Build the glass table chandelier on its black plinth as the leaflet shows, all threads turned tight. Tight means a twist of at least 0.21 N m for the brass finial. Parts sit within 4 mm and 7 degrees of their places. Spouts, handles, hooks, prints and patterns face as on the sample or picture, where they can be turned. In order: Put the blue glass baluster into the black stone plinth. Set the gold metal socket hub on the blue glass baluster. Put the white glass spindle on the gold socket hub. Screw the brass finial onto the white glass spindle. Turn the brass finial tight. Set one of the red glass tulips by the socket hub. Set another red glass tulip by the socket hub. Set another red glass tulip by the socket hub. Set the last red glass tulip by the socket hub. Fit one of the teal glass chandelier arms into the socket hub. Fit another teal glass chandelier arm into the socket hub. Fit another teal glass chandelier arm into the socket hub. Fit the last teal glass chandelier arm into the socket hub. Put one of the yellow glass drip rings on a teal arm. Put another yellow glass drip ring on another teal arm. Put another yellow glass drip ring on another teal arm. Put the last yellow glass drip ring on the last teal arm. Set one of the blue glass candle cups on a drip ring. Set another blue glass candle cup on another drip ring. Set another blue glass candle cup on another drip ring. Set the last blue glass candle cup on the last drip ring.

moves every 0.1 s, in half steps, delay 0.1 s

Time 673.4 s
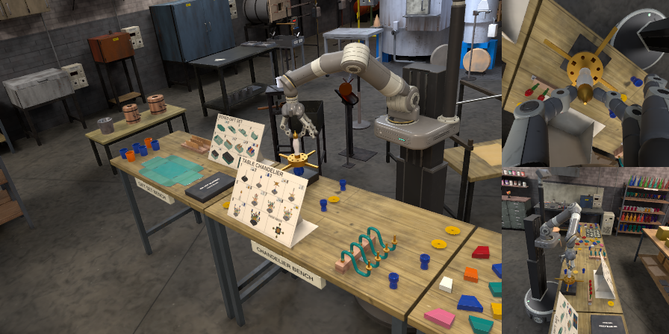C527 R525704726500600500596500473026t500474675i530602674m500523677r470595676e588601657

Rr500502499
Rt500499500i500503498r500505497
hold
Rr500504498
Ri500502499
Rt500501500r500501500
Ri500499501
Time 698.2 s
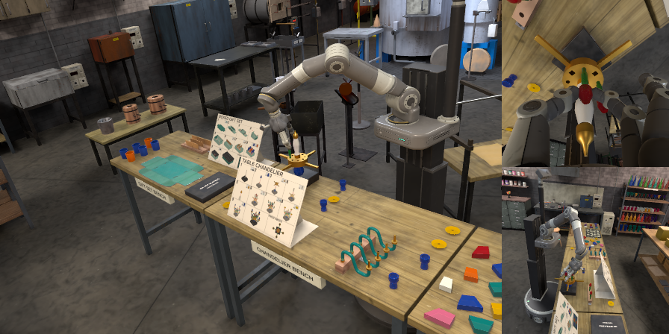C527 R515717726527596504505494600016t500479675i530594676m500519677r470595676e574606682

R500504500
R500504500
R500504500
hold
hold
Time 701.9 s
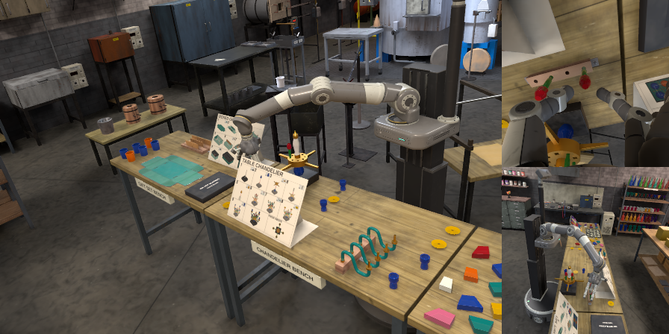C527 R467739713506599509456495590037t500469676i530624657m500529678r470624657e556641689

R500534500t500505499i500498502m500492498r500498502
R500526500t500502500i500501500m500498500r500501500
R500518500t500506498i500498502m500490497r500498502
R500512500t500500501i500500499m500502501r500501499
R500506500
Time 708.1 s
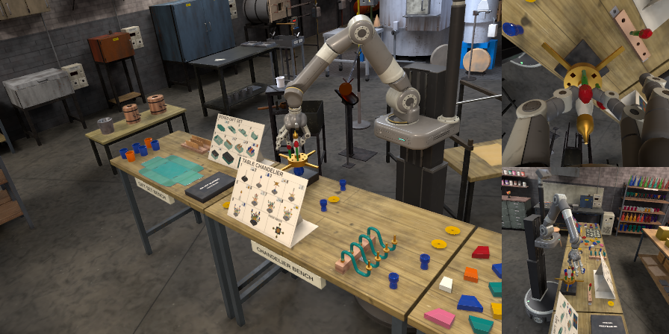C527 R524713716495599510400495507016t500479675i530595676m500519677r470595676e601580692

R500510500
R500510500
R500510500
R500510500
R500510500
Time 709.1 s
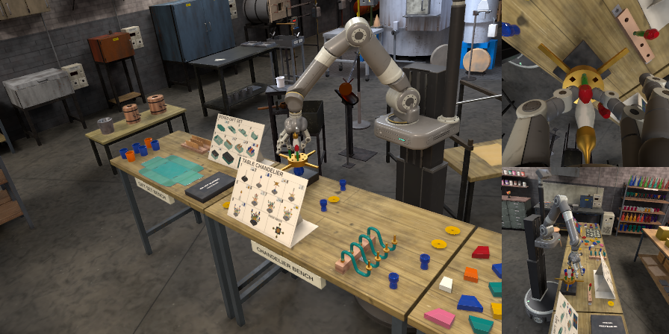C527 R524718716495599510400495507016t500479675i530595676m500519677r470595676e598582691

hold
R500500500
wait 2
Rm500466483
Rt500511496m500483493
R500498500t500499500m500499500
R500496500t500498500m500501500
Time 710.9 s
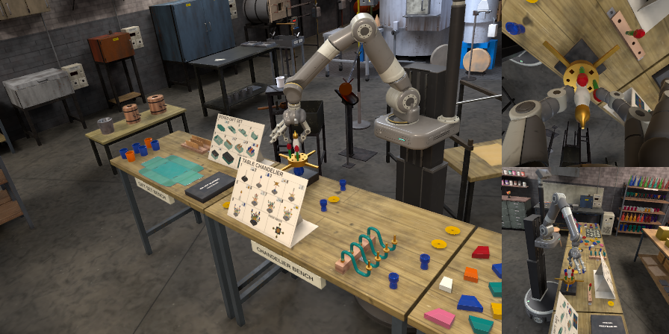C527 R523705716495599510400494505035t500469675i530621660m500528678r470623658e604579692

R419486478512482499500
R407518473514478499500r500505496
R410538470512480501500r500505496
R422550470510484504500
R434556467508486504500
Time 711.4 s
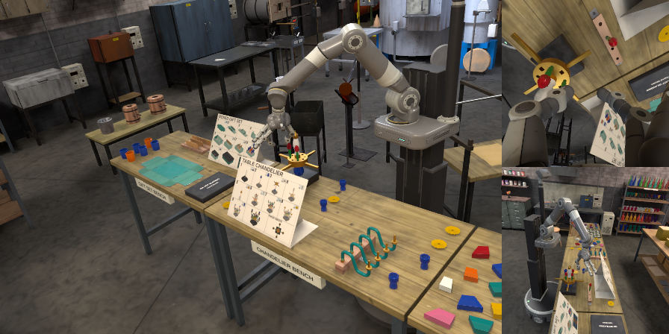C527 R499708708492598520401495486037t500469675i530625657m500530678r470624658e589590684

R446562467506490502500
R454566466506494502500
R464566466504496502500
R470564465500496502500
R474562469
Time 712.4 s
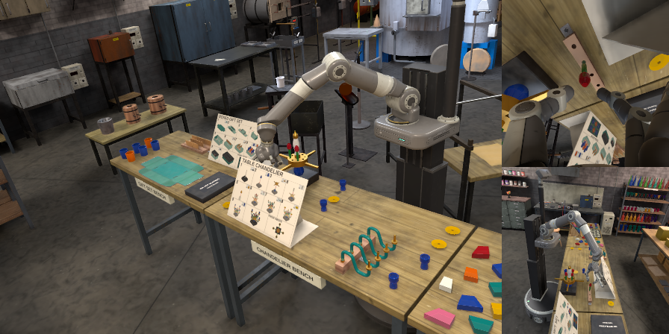C527 R484736695490597524402495480038t500469675i530625657m500530678r470625657e571612675

hold
hold
hold
hold
R500498502
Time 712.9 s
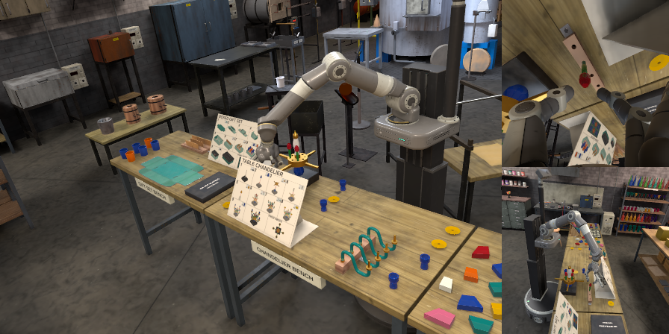C527 R484736695490597524402495480038t500469675i530625657m500530678r470625657e571611675

R500498502502500500500
hold
hold
hold
R500508500
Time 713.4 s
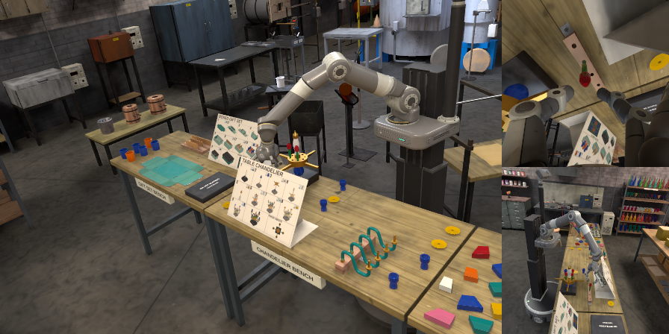C527 R484736695490596524402495480038t500469675i530625657m500530678r470625657e571612675

R500516500
R500528500
R500534500t500502500m500497500
R500534500t500505499i500499501m500492498r500499501
R500528500t500502500i500499500m500498500r500500499
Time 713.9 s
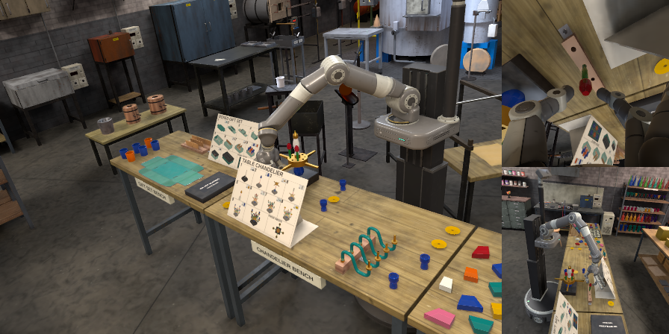C527 R484743695490596525402495480036t500469675i530625657m500529678r470625657e569615675

R500518500t500507499i500499501m500491498r500499501
R500512500t500514496i500495504m500480493r500495504
Rt500502500i500502498m500496500r500502498
Rt500495502i500503497m500508503r500503497
R502500500t500500501m500501502
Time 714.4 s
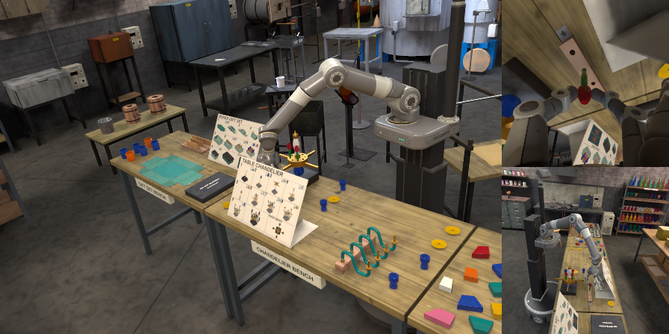C527 R484746695490596525402495480020t500476675i530622660m500519676r470622660e568618674

R502502500t500511496i500496503m500484494r500496503
Rt500522491i500493506m500468485r500493506
R500500500t500524490i500492506m500466483r500492506
Ri500492506m500468484r500492506
Ri500492506r500492506
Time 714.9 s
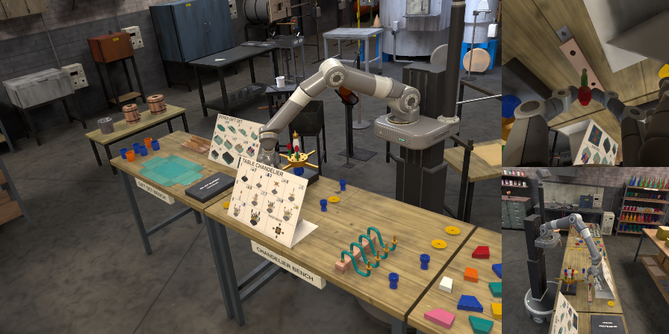C527 R484747695490596524402495480016t500478674i530617663m500518676r470617663e568618674

Ri500492505r500492505
Ri500492505r500492505
Ri500492505r500492505
R500498500i500492505r500492505
R500490500i500492505r500492505
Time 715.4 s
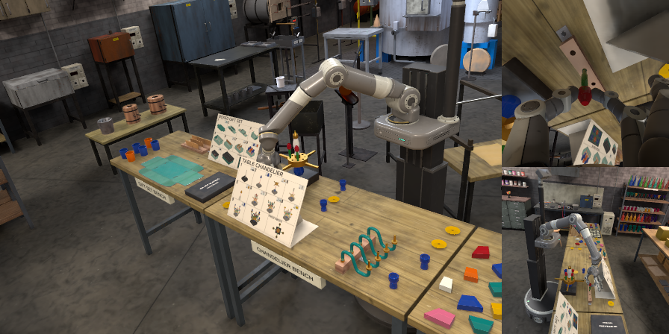C527 R484747695490596524402495480016t500478674i530604672m500518676r470604672e568618674

R500478500i500493504r500493504
R500468500
R502462502
R509454512
R515446523
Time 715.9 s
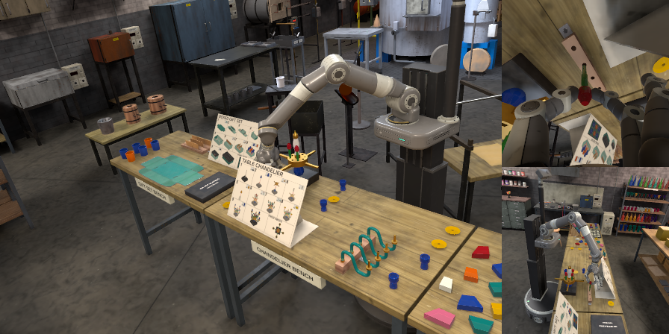C527 R484739695490596524402495480016t500478674i530597676m500518676r470597676e570614675

R524430535
R528416543
R530410545
R532410544
R532410542500498498500
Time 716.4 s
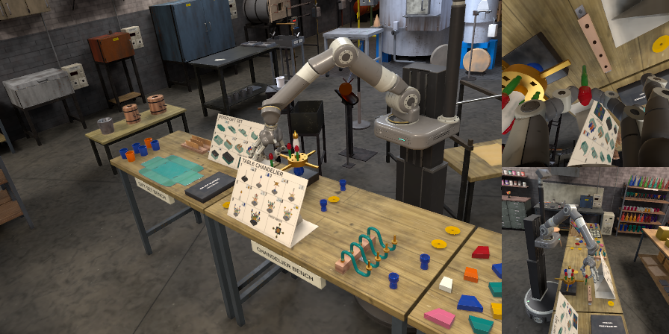C527 R492715707489596524402494479016t500478674i530597676m500518676r470597676e583595682

R532410542
R534408544500498498500
R534408542500498498500
R536410540500498498500
R538410538500496498500
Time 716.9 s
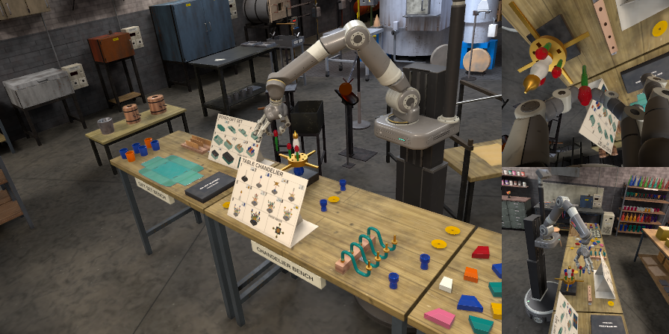C527 R502690719489597523403494477016t500478674i530597676m500518676r470597676e599582689

R540408536500492498500
R542408534500490498500
R547412528500488496500
R555418517498480496500
R563444485498466496500
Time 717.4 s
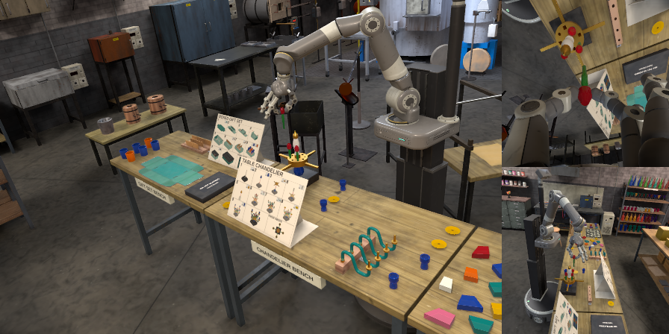C527 R515665727487597521407495465016t500478674i530597676m500518676r470597676e618573695

R572476454498452494500
R571498440498440496500
R565510447496434496500
R551514475496430498500
R532516506498428500500
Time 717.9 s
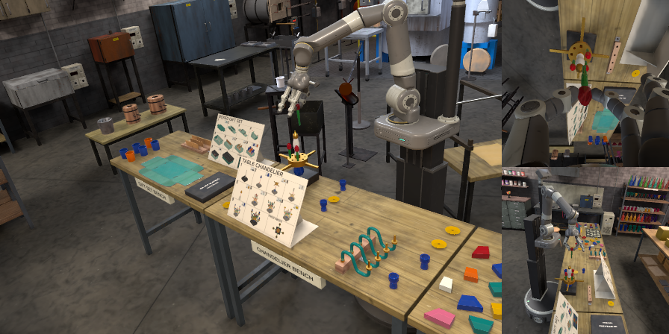C527 R533664715480598509441495419016t500478674i530597676m500518676r470597676e640568698

R517530529500432502500
R508546540500440504500
R504564536500454504500
R501580524500470504500
R501584514500482504500
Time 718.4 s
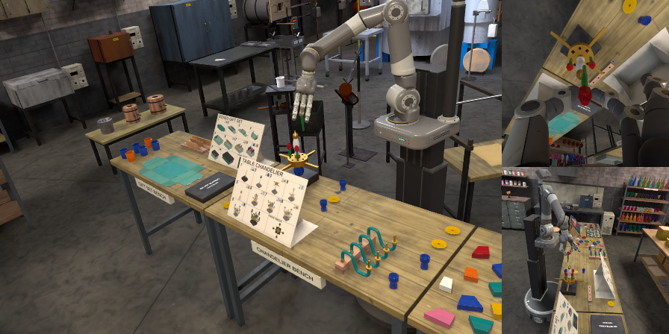C527 R535679723476597498487494401016t500478674i530597676m500518676r470597676e637568700

R500582508500490502500
R502578504500494502500
R502576504500496502500
R500572502
R500566500502498500500
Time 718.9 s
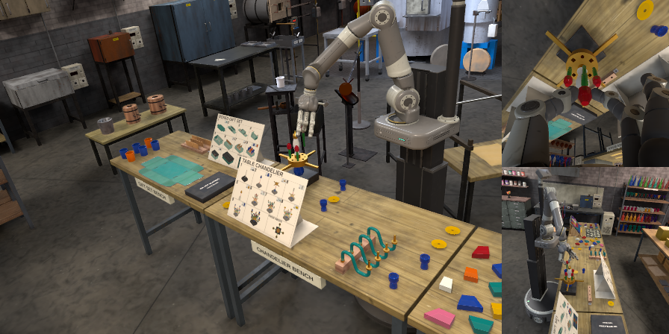C527 R536699725475597496494494400016t500478674i530597676m500518676r470597676e627570700

R500550500
R502532500
R502514500
hold
R500500500
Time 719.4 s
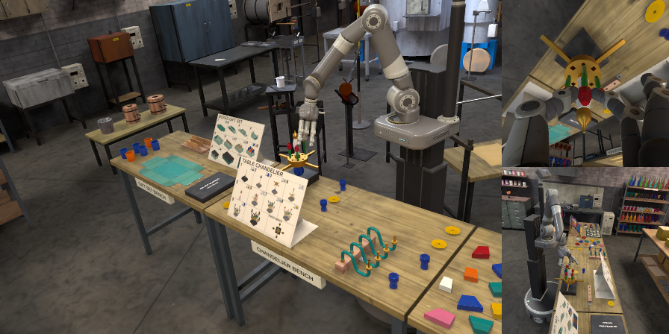C527 R536709725475597497494495400016t500478674i530597676m500518676r470597676e618572700

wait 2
R500502500
R500504500500500502500
R500508500
R500508500502500502500
R500510500
R500510498
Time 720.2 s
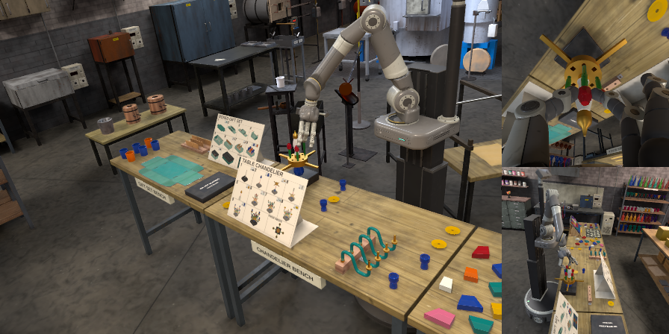C527 R535710725474596497494496400016t500478674i530597676m500518676r470597676e617573700

R500510500
R500508500
R500508500
R500510500
R500510500
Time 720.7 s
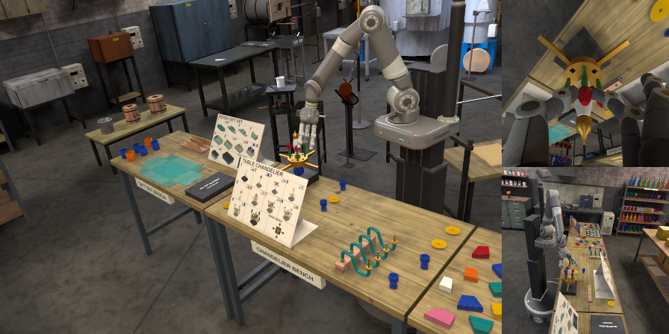C527 R535713725473596498494496400016t500478674i530597676m500518676r470597676e615574701

R500510500
R500510500
R500510500
R500510500
R500510500
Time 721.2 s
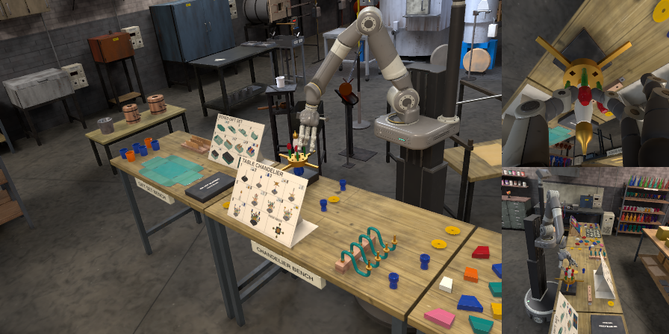C527 R535717725474596497494496400016t500478674i530597676m500518676r470597676e612575701

R500508500
R500506500
R502504500
R502504500
hold
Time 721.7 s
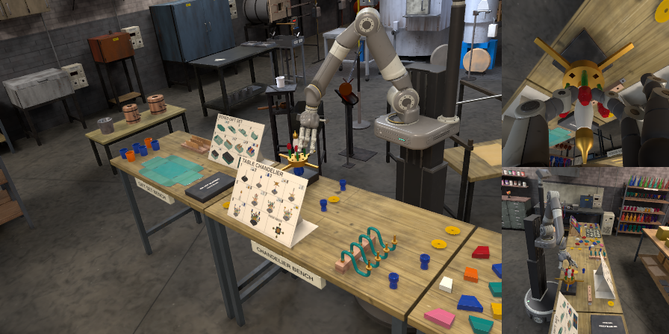C527 R535719725473596498494496400016t500478674i530597676m500518676r470597676e611575702

hold
hold
Rt500512496m500481493
R500498500t500501500m500498500
R500496500t500499500m500501500
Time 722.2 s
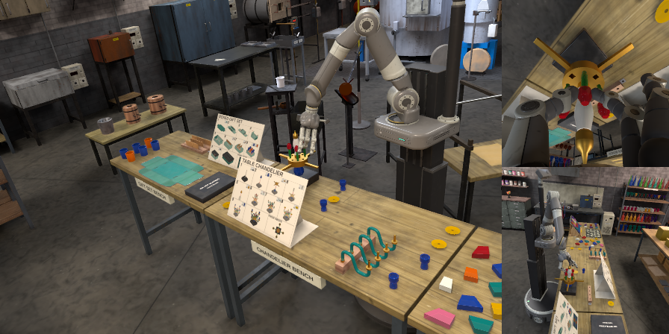C527 R535719725473596497494496400018t500477675i530597676m500519677r470597676e611575702

Rt500498500m500502500
R500496500t500497499m500503499
R500494500t500497499
R500488500t500497500
R500480500t500497501i500512493m500504501r500512493
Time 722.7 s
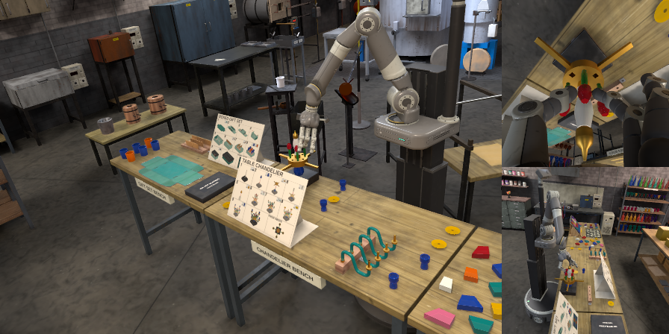C527 R535717725473596497494496400025t500474674i530597676m500522676r470597676e613575701

R500466500t500497501i500520488m500505501r500517490
R500454498t500497501i500520487m500505501r500516490
R502444492i500514490m500503501r500515489
R505436482500502500500t500498501m500502501r500512491
R514434457498506498500i500505496r500509492
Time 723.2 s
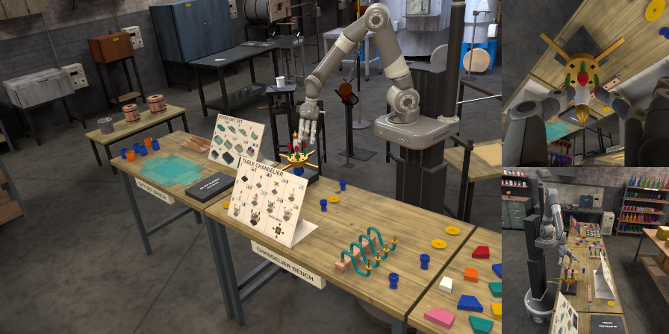C527 R536705724473596497494496400033t500471675i530618663m500527677r470617663e620572700

R523438433498510496500t500503501i500506494m500497501r500506495
R528452417498512494500t500503499i500504496m500495499r500502498
R529468406496512494500t500511497i500500499m500483495r500496504
R529480402496512494500t500503499i500504497m500495499r500499500
R529486402496514494500t500509498i500502498m500488497r500496504
